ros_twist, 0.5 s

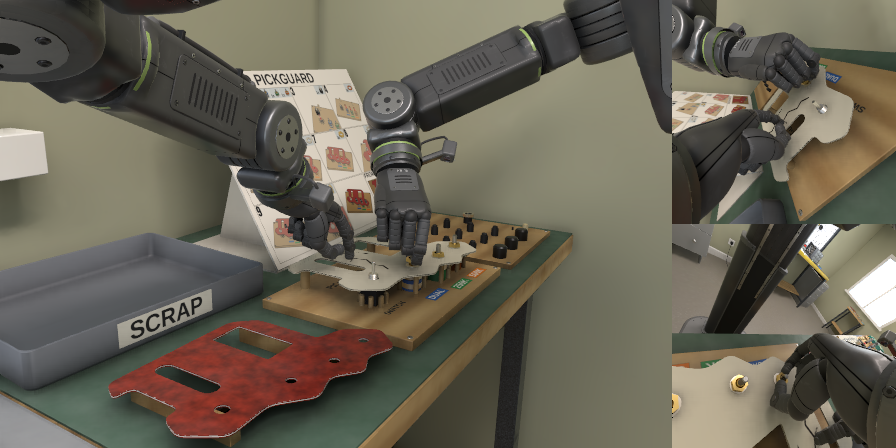R 437 -25 32, -5 4 -100, -85 53 6, 4, tips 14 27 90, 15 48 92, 6 38 53, -9 35 47, -18 35 43. L 495 78 33, 15 -2 -99, -33 94 -6, 0, tips 28 -66 80, 25 -96 100, 5 -33 54, -8 -32 50, -19 -32 46. Base. Camera -68 461 273, 78 -57 -26, -59 -81 1

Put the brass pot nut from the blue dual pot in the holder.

right_twist: {linear: {x: 0.000, y: 0.001, z: 0.009}, angular: {x: 0.00, y: 0.00, z: 0.00}}
right_gripper: {position: 0.000}
right_thumb: {thumb_x: 0.000, thumb_y: 0.000, thumb_z: 0.000}
right_index: {index_x: 0.000, index_y: 0.000, index_z: 0.000}
right_middle: {middle_x: 0.000, middle_y: 0.000, middle_z: 0.000}
right_ring: {ring_x: 0.000, ring_y: 0.000, ring_z: 0.000}
right_little: {little_x: 0.000, little_y: 0.000, little_z: 0.000}
left_twist: {linear: {x: 0.000, y: 0.000, z: 0.000}, angular: {x: 0.00, y: 0.00, z: 0.00}}
left_gripper: {position: 0.000}
left_thumb: {thumb_x: 0.000, thumb_y: 0.000, thumb_z: 0.000}
left_index: {index_x: 0.000, index_y: 0.000, index_z: 0.000}
left_middle: {middle_x: 0.000, middle_y: 0.000, middle_z: 0.000}
left_ring: {ring_x: 0.000, ring_y: 0.000, ring_z: 0.000}
left_little: {little_x: 0.000, little_y: 0.000, little_z: 0.000}
cmd_vel: {linear: {x: 0.000, y: 0.000}, angular: {z: 0.000}}
